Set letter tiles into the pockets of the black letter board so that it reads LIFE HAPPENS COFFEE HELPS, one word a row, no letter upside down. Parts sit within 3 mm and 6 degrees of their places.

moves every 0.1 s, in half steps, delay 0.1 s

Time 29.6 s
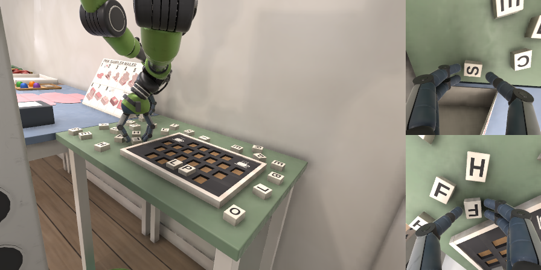C520 R449570425501600500590499544038t500472646i512527647m488527647e481478355 L437566497498600504436502423044t500531645i512470647m488470647e423479432

R500502497i500495500m500495500
Rt500506500i500495500m500495500
R498500499t500503499i500498499m500498499
Rt500510497i500492498m500492498
R500496497t500514495i500489497m500489497
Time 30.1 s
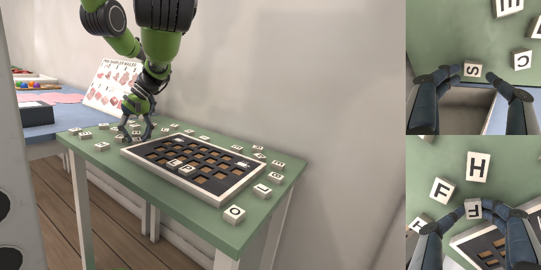C520 R449571425501600500590499544027t500478645i512522646m488522646e480478356 L437566497498600504436502423044t500531645i512470647m488470647e423479432

R500488497t500514495i500489497m500489497
R501476496
R500458497t500512496
R504446495501498498500t500511496i500491497
R514444488503484500500m500491497
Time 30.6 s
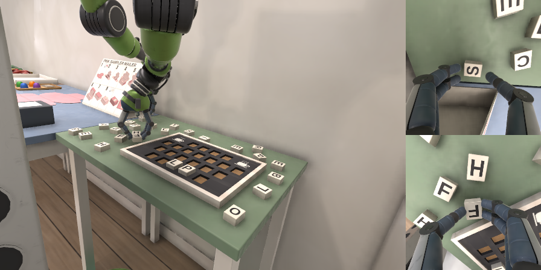C520 R449565425501600501590499544025t500479645i512521646m488521646e481479353 L437566497498600504436502423044t500531645i512470647m488470647e423479432

R530452475503466500500
R550462463503444500500t500510497
R565474449506426499500
R576480443511414499500
R582484435521408499500
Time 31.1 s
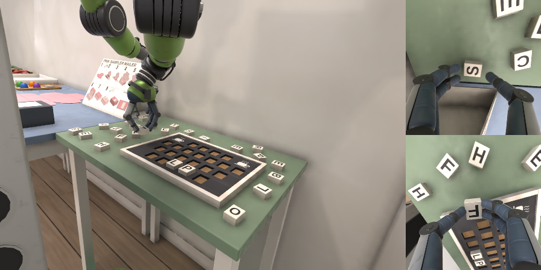C520 R457558419501600504572497569025t500479645i512521646m488521646e483481347 L437566497498600504436502423044t500531645i512470647m488470647e423479432

R583486433529406495500
R584486432536406493500
R584490432533406488500
R587494431526404480500
R588500434513402474500
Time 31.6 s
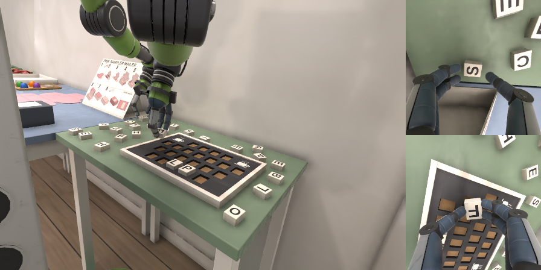C520 R475556406495597525510475596025t500479645i512521646m488521646e488486324 L437566497498600504436502423044t500531645i512470647m488470647e423479432

R588506434501402473500
R588512437488402473500
R585516437480404477500
R580518441480412480500
R572520447485422483500
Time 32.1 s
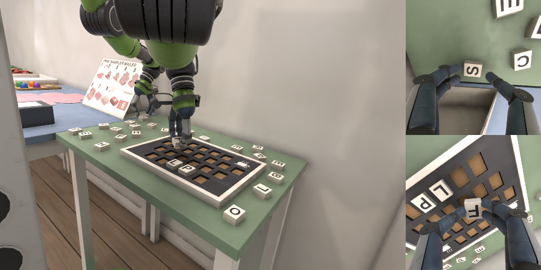C520 R490558395495598519451481585025t500479645i512521646m488521646e489486315 L437566497498600504436502423044t500531645i512470647m488470647e423479432

R557524456493436487500
R543526468499450492500
R527528478502468494500
R514528488
hold
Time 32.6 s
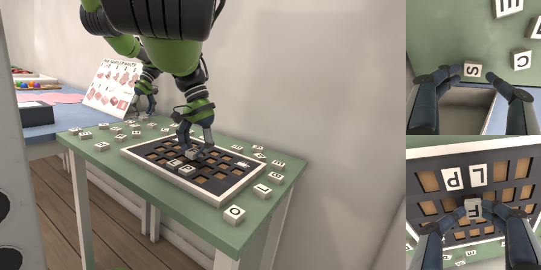C520 R499563388496599514422488562025t500479645i512521646m488521646e489485308 L437566497498600504436502423044t500531645i512470647m488470647e423479432

hold
R500504497
hold
hold
hold
R500506497503502500500 L500508497
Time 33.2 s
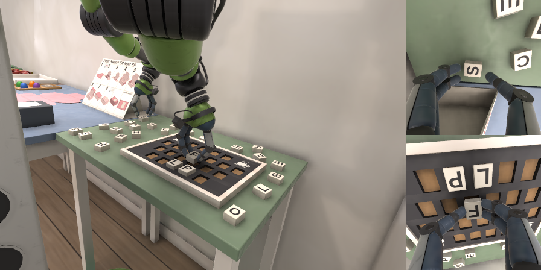C520 R500565388496599514421488561025t500479645i512521646m488521646e489485307 L437566497498600504436502423044t500531645i512470647m488470647e423479432

R499512494 L500516497
R501514493501502498500 L500520500
R501510493496502499500 L500520500
R498510499485502496500 L500516500
R498510503477500494500 L498512499
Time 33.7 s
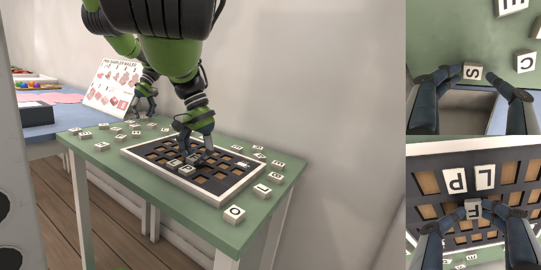C520 R500567387497599514422489561025t500479645i512521646m488521646e489485307 L437569497498600504436502423044t500531645i512470647m488470647e423478433

R498508506478500495500
hold
R500502500
R500502497
hold
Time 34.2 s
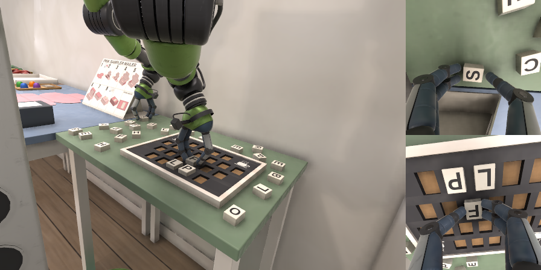C520 R500568388499600503422497562025t500479645i512521646m488521646e489486314 L436571497498600504436502423044t500531645i512470647m488470647e424477434

hold
Rt500505499i500495499m500495499 L500500497t500496501i500505500m500505500
R500500497t500499500i500499500m500499500
R500498497t500498500i500501500m500501500 Lt500496500i500505500m500505500
R500492497t500497500i500503500m500503500 Lt500497499
R501478496t500497500i500503500m500503500 Lt500489497i500508498m500508498
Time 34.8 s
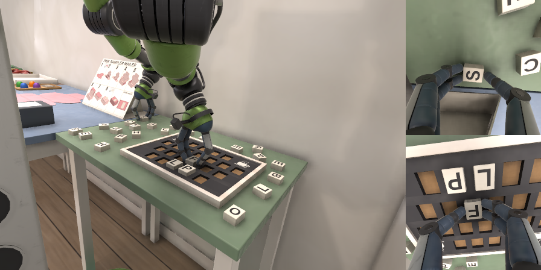C520 R500568388499600503422498562028t500477645i512523646m488523646e489486315 L436571497498600504436502423035t500527646i512474647m488474647e424477434

R501462496 L500496497t500497499i500502499m500502499
R508462486500508500500t500498500 L500488497t500492498i500507498m500507498
R517470472500516500500t500498500i500501500m500501500 L500476497t500487496i500511497m500511497
R528480451500526500500i500501500m500501500 L500456497506500499500t500486496m500512497
R537484437500536500500i500501500 L502444494514500498500i500511497
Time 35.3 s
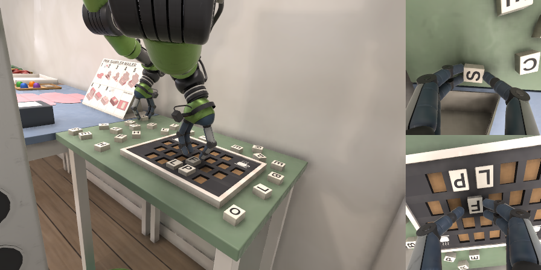C520 R501562385499600503425497566034t500474645i512525646m488525646e488485310 L436569497498600504436502423031t500524645i512476646m488476646e423478432

R547486425499542502500m500501500 L508446481521500496500m500511497
R550484417499546502500t500499501 L515458461523500493500t500488497i500510498m500510498
R552484414500548500500 L533466429525500491500t500489497
R552484414501550498500 L549470399523500487500i500509498m500509498
R552484414501550498500 L562474376518500486500t500490497
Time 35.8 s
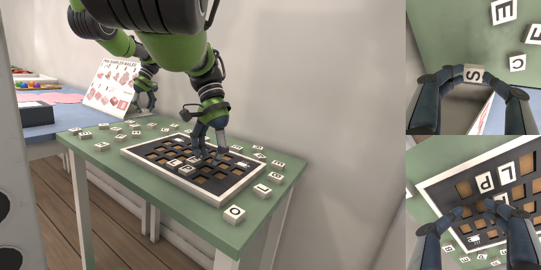C520 R511559371499600503447497585037t500472646i512526646m488526646e484484300 L440560491501598518437515424031t500524645i512476646m488476647e418484413

R552486414500550497500 L569480361511500486500t500491498i500508498m500508498
R551488413498550499500 L572484353505500484500t500492498i500507498
R551492416498550499500 L573488352501502483500m500507498
R550492417498548499500 L573490352496502482500t500493498
R547496420498548499500 L575492353491502483500i500506498m500506498
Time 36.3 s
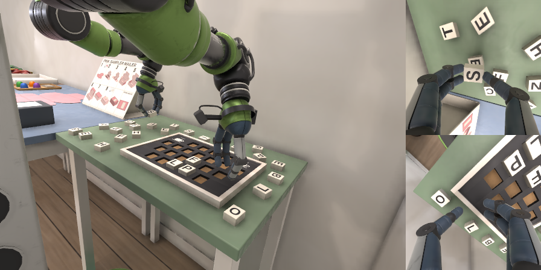C520 R521557354500600504479497598037t500472646i512526646m488526646e474482296 L454556464511596525438526426031t500524645i512476646m488476647e407486393

R548496423496546499500 L575494353486502486500
R545498426496544502500 L575496353480502490500
R545500426495542503500 L575500353476502491500t500492498i500507499m500507499
R545500426496542502500 L578502353475502493500t500491497i500507498m500508498
R545502426497542500500 L578504353473502499500i500508498
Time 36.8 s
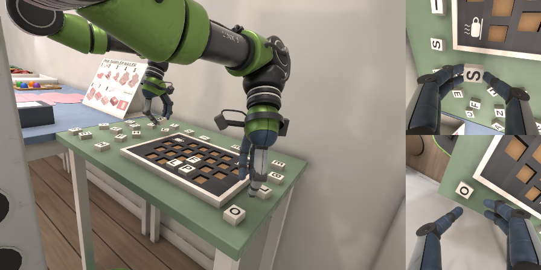C520 R530556339499600502510498599037t500472646i512526646m488526646e467482302 L469555435518597515440524424031t500525645i512476646m488476646e400485390

R545502426498544499500 L578504353473502505500
R542502431498540499500 L579506354474502510500i500507498
R537502437496536499500 L581508352476502517500i500508498
R530502449496530499500 L581512352481502524500
R522502462498522499500 L582512351485500529500
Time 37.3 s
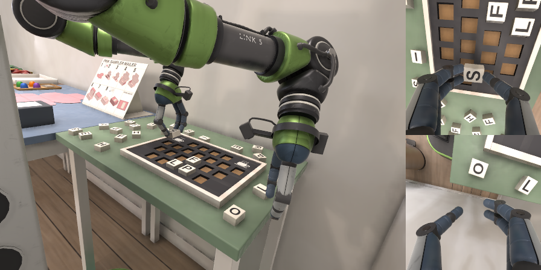C520 R539557325500600501536499593037t500472646i512526646m488526646e467483311 L484557406513599500438508422031t500524645i512476646m488476646e408486397

R514500476498514499500 L582512351489500524500
L579510351489500517500
L571514365491500508500
L560518382492498504500
L547520407493498499500
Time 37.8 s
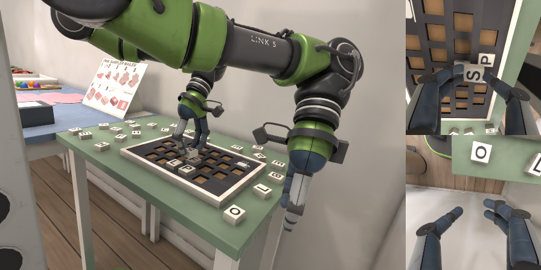C520 R541557321500600500544500590037t500472646i512526646m488526646e468483313 L499560378499600494438495422031t500524645i512476646m488476646e428484397

L534520430
L522520459
R497500500 L512522479
hold
hold
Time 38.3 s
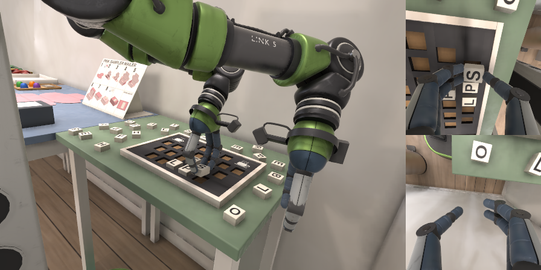C520 R541557321500600500544500590037t500472646i512526646m488526646e468483313 L505564367499600492438493422031t500524645i512476646m488476646e435483395

hold
hold
L497500500
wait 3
R497498500 L497500500
R496498502 L496500502
hold
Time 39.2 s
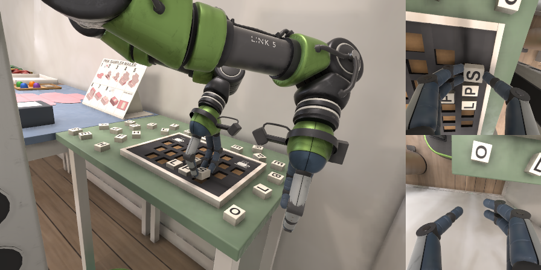C520 R541557321500600500544500590037t500472646i512526646m488526646e468483313 L505565367500600492438493422031t500524645i512476646m488476646e435483395

hold
L497500500
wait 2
L499504502
L500508503501502498500
L499510504504502498500
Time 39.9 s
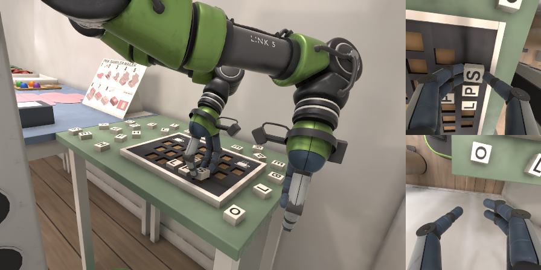C520 R541557322500600500544500590037t500472646i512526646m488526646e468483313 L505566367500600492438493422031t500524645i512476646m488476646e435483395

L499510504507500501500
L498510499518500504500
L499512494525500504500
L499508492522500505500
R498498499
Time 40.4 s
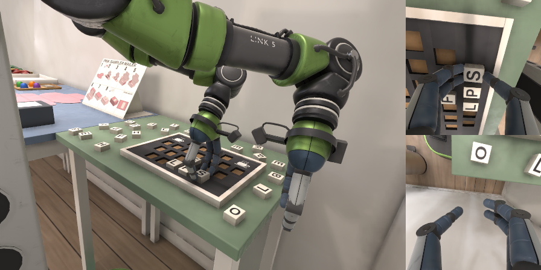C520 R541557322500600500544500590037t500472646i512526646m488526646e468483313 L505568367498600501438500422031t500525645i512476646m488476646e436482394

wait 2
Lt500490498i500509498m500509498
hold
Lt500492498i500507498m500507498
Lt500498499i500502499m500502499
L497500500t500501500i500499500m500499500
L497496500t500502500i500498500m500498500
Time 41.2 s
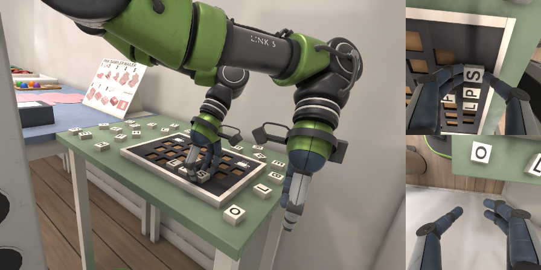C520 R541557321500600500544500590037t500472646i512526646m488526646e468483313 L505568367497600505438502422033t500526645i512475646m488475646e438482393

L497492500t500503500i500497500m500497500
L497476500t500503500i500497500m500497500
L495464503500502500500i500497500m500497500
L487462520500508500500t500502500
L475470544498516499500
L458478576498526496500t500501501
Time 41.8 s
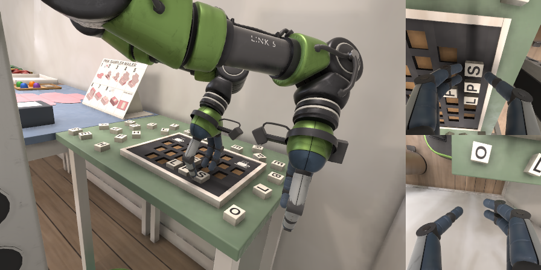C520 R541557321500600500544500590037t500472646i512526646m488526646e468483313 L504563368498600505436502423040t500529645i512471646m488471647e434483394

L444484604498534493500t500501501
L433484620499540482500
L425484632501546473500
L421484636506548469500
L420484638513548470500
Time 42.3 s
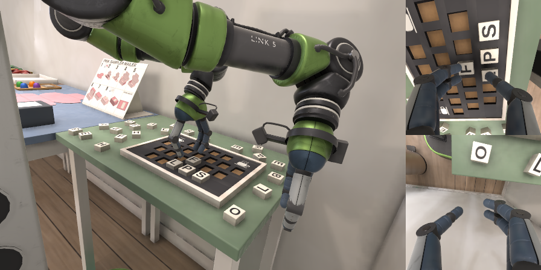C520 R541557322500600500544500590037t500472646i512526646m488526646e468483313 L495560387507600502422507438042t500530646i512471646m488471647e421485397

L420488638519548476500
L421490639524548486500
L424494639525548497500
L426498640525548507500
L426502640519548518500
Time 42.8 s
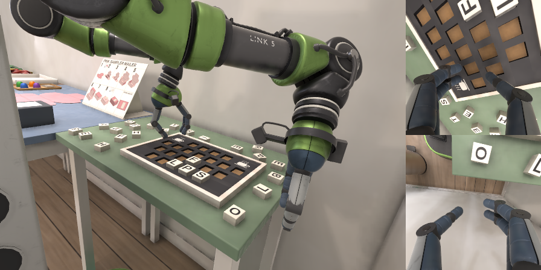C520 R541557322500600500544500590037t500472646i512526646m488526646e468483313 L479558417524597508407525471042t500530646i512471646m488471647e400485394

L424506642513548526500
L426510643502548532500
L427512644496548535500
L427514644491548531500
L427514641490548525500
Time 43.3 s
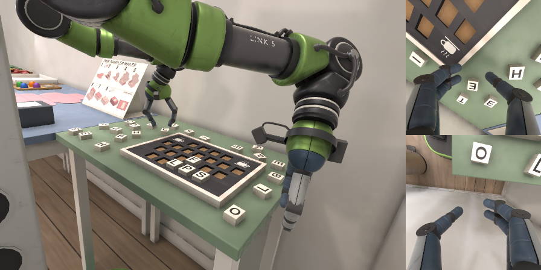C520 R541557322500600500544500590037t500472646i512526646m488526646e468483313 L465559445510599505401510504042t500530646i512471646m488471647e408486395

L431516629492544517500
L438516614497540510500
L451516588499532504500
L464516566502524501500
L478518541
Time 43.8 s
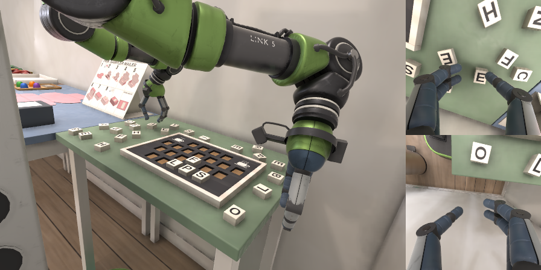C520 R541557322500600500544500590037t500472646i512526646m488526646e468483313 L454563468502600498405502530042t500530646i512471646m488471647e414486401

L488520521
L497516508
L499510502
hold
hold
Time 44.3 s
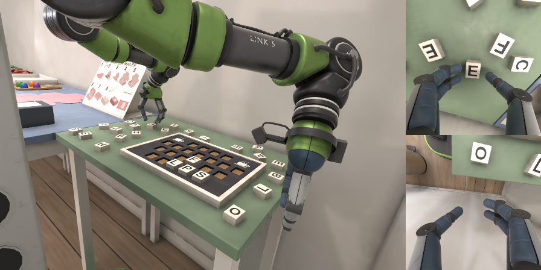C520 R541557322500600500544500590037t500472646i512526646m488526646e468483313 L452566472502600499406502535042t500530646i512471646m488471647e415486402

hold
L498506499t500499500
L500514497t500496499i500503500m500503500
L500518497t500498500i500502500m500502500
L500520497t500496499i500503499m500503499
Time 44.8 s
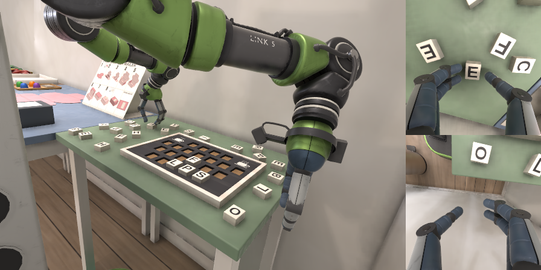C520 R541557322500600500544500590037t500472646i512526646m488526646e468483313 L452568472502600499406502535038t500528645i512473646m488473647e415486403

L500516497t500501500i500500501m500500501
L498512499t500501500i500499500m500499500
Lm500499500
hold
hold
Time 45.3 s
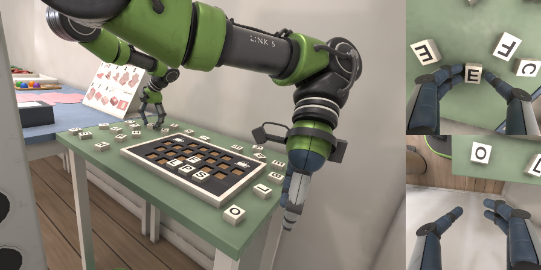C520 R541557322500600500544500590037t500472646i512526646m488526646e468483313 L452570472502600499406502535039t500528645i512472646m488472646e416486403

hold
L498502499t500496500i500504500m500505500
hold
Lt500496500i500504500
Lt500496500i500504500m500504500
Lt500499500i500500501m500501500
L500496497t500493498i500505499m500505499
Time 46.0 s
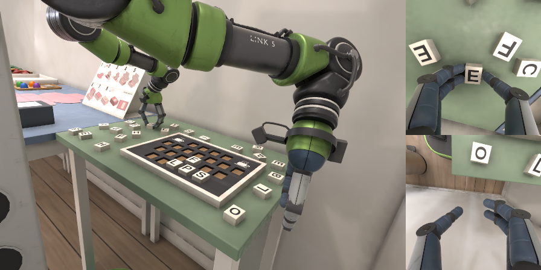C520 R541557322500600500544500590037t500472646i512526646m488526646e468483313 L452571472502600499406502535029t500523645i512477646m488478646e416486403

L500488497t500486495i500510497m500511497
L500476497t500482493i500515495m500515495
L498460499t500485495i500513496
L501446496500498500500
L510446480500484500500t500487495m500513496
